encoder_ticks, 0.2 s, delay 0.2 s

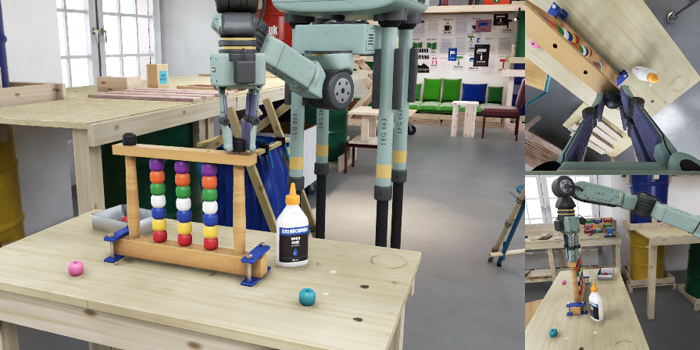R joints 23 113 -97 53 -67 99 164, 867 52 252, 0 0 -100, -72 70 0, 24. Torso joints 612. Camera 1731 499 414, -88 -41 -23, -42 91 0
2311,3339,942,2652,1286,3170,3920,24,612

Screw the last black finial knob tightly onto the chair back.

2309,3338,941,2649,1285,3170,3918,34,612
